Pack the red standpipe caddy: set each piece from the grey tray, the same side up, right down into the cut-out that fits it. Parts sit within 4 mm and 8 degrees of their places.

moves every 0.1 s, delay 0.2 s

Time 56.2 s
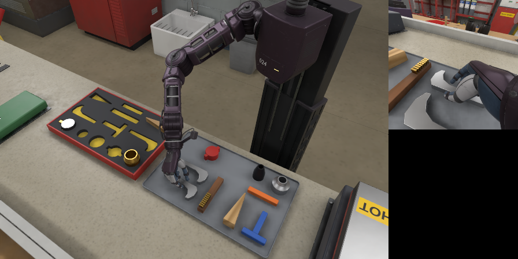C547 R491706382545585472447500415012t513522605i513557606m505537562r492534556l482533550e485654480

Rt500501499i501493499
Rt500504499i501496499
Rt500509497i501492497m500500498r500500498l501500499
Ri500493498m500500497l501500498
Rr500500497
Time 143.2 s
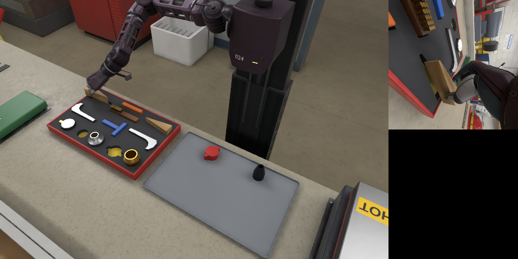C547 R392695489449579534447503415013t513521605i513556605m506537555r491535550l482535545e453623543

R506500497
R506500496
R505500496
R504502497498500498500
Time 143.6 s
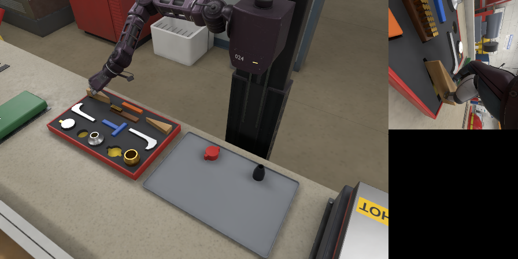C547 R394696488449579534447503415013t513521605i513556605m506537555r491535550l482535545e453623543

R501503499497500496500
R499504501497500495500
R499504501497500495500
R499505500497500496500
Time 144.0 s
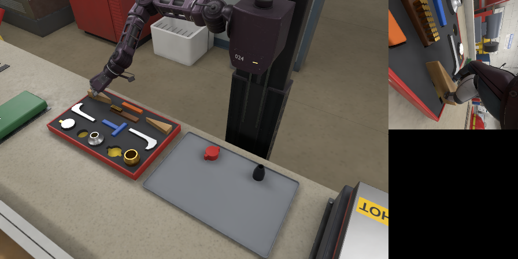C547 R395697487451581532447502415013t513521605i513556605m506537555r491535550l482535545e453623543

R499505500498500497500
R500505500
R501504500
R501502499
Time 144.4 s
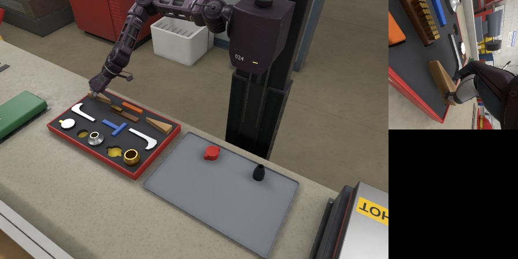C547 R394699487456585530447502415013t513521605i513556605m506537555r491535550l482535545e453623543

hold
R501500499
hold
hold
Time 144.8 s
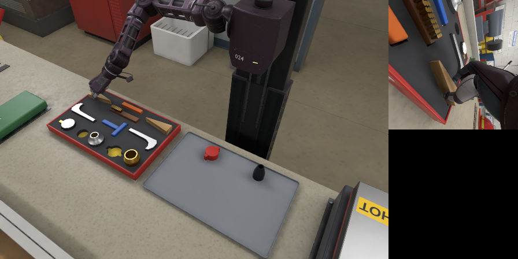C547 R394700488457585529447502415013t513521605i513555605m506537555r491535550l482535545e453623542

Rt500504499i500497499
R500498499t500501500i500499500
R501493499t500498500i500502500
R503486498500500499500t500496500i500504500
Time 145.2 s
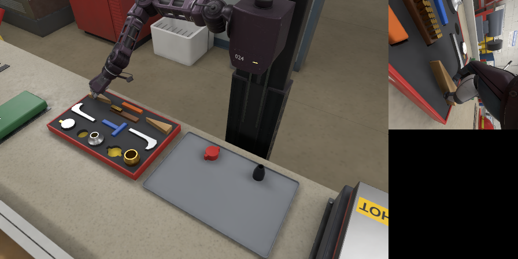C547 R394700488457585529447502415013t513521605i513555605m506537555r491535550l482535545e453623542

R512480493498498497500t500491500i500510500m500500501r500500501l500500501
R524477486497496495500t500480499i500521500m500499504r500499503l501498502
R537483479495494492500t500482500i500519500m500500505r500499504l500499503
R544491474494493490500m500500505r500500504l500500502
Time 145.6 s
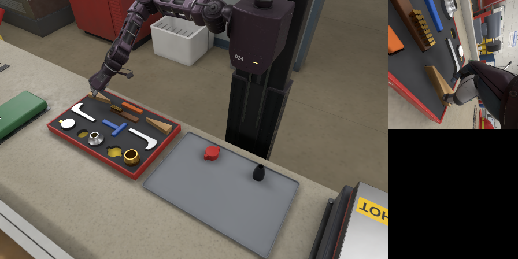C547 R397695486459587527449502414023t513514605i513563605m506537556r491534550l482535545e454621544

R547497471494492489500t500496500l500500502
R548499471494492488500r500500502
R549500471495491488500i500501500m500500501
R549500471495491488500l500500501
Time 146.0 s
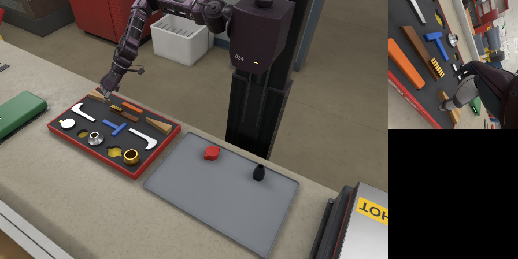C547 R415691475468593516458502409046t513499605i513579605m506537561r491534554l482533548e455619547

R549500471495492488500
R548500471496492487500l501500501
R548500470496492487500
R548500470496492487500
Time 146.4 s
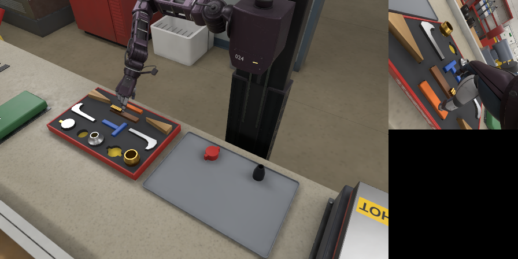C547 R435691463483598507469501405047t513499605i513580605m506537562r491534555l482533549e454621544

R549500470497492487500
R548499471497492488500
R548500470497492487500e490512474
R547500471498492487500e491513471
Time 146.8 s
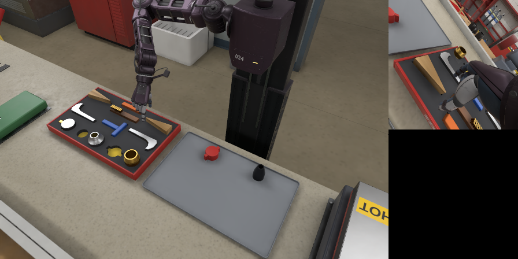C547 R453691452498600502479501402047t513499605i513580605m506537562r491534555l482533550e450625537

R547499470498492487500
R548500470498492487500
R549500470499492487500
R548500470499492487500
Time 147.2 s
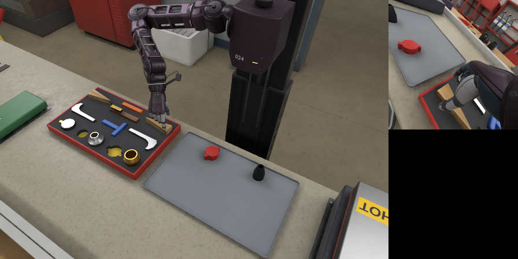C547 R475691439519598499492501400047t513499605i513580605m506537562r491534555l482533550e447632525

R548500470500492487500
R548501470500492487500e503517456
R548503470500492488500e506517456
R546507471500492488500e509519458
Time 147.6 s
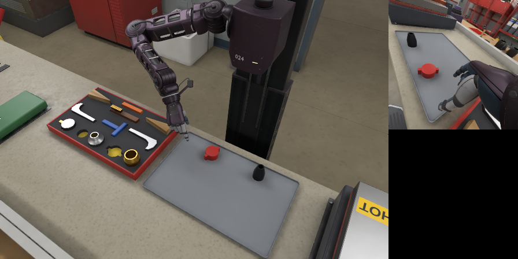C547 R495691426536593502504501400047t513499605i513580605m506537562r491534555l482533550e445640509

R539515477500494490500e512520465
R529520483500496492500e512519475
R516519491500498496500
R506513497
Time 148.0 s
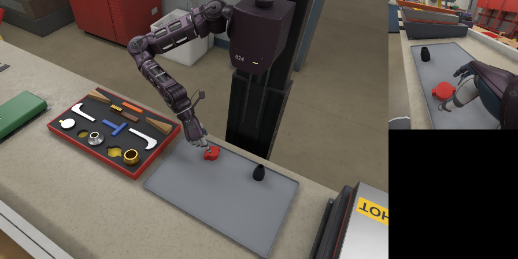C547 R512695416550586507514500401047t513499605i513580605m506537562r491534555l482533550e449647492

R501507500
hold
R501500500500500500500
hold
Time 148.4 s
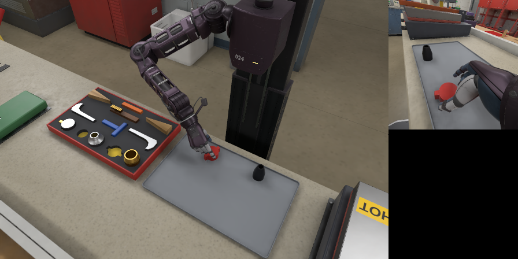C547 R515700414552585508515500401047t513499605i513580605m506537562r491534555l482533550e451651488

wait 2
R502506500t500504500i500495500
R502512499
R502513499t500504500i500495500
R502510500t500503500i500495500
R501506500t500503500i500495500
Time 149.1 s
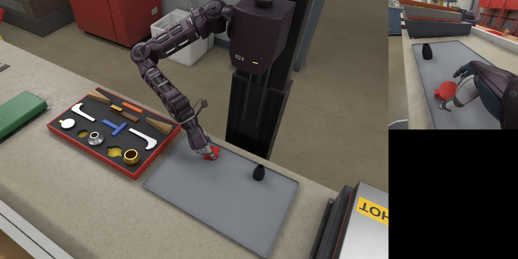C547 R515702414552585508515500401042t513502605i513576605m506537562r491534555l482533550e452653488

R501502500t500503500i500495500
Rt500503500i500495500
Rt500503500i500495500
Rt500503500i500495500
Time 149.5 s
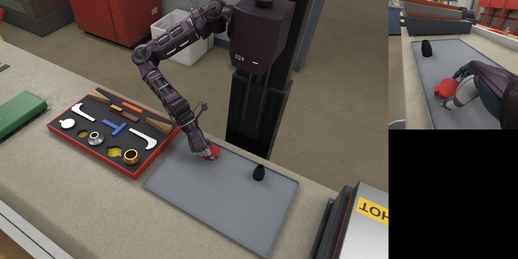C547 R515705414552585508515500401036t513505605i513570605m506537562r491534555l482533550e453654488

Rt500499500i500499500
Rt500504500i500495500m500500499r500500499l500500499
Rt500505500m500500497r500500497l500500498
Rt500506499i500493499
R501500501t500506500m500500497l500500498
Ri501493499m500500497r500500498l500500498
Rr500500498
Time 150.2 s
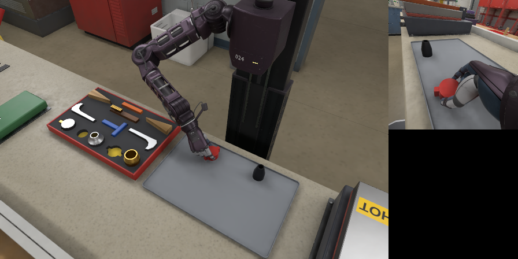C547 R515705414552585508515500401031t513508605i512566606m506537560r491534553l482533548e453654488

Rm500500498l500501498
hold
hold
R501494500r500501499
R500485500
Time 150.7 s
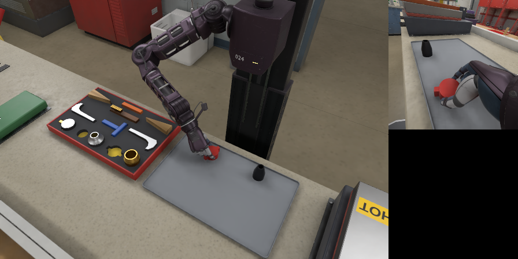C547 R515705414552585508515500401031t513508605i513566605m506537556r492533551l482534545e453654488

R495471500500503501500
R487460500500506501500
R473459501500511502500
R461465501501515502500
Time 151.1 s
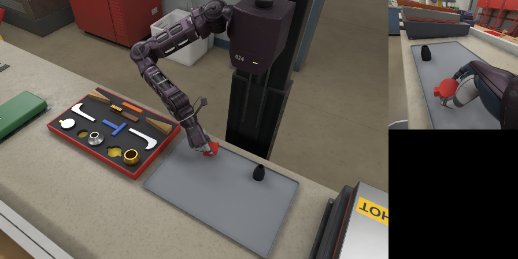C547 R514699414552585507513500401031t512508605i513566605m506537556r492534550l482534545e451651489

R453475501501518502500
R451484500501519502500
R451491500501520503500
R451495500502520503500e496488520
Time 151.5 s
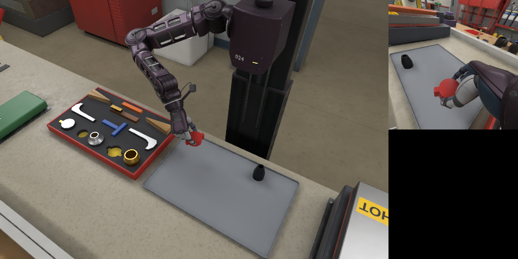C547 R497685414550587496490501400031t512508605i513566605m506537556r492534550l482534545e447643498

R450498500502520503500e497489517
R450499500502520503500
R450500500502520503500
R451500500502520503500
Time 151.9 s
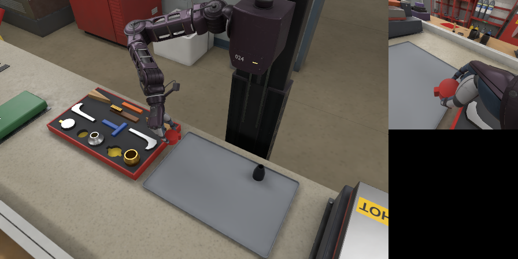C547 R476683414544589485463502407031t512508605i513566605m506537556r492534550l482534545e445638506

R451499500502520502500
R451499500502520502500
R451500500502520502500
R452501500502520502500
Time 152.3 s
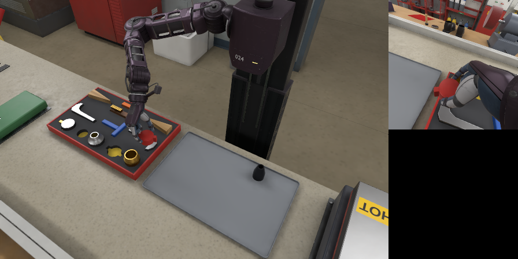C547 R455683414536590476438504421031t512508605i513566605m506537556r492534550l482534545e445637509

R452504500503520502500t501507500r500501499
R454509499503520502500
R465520499502515502500e501505489
R479529500501509501500
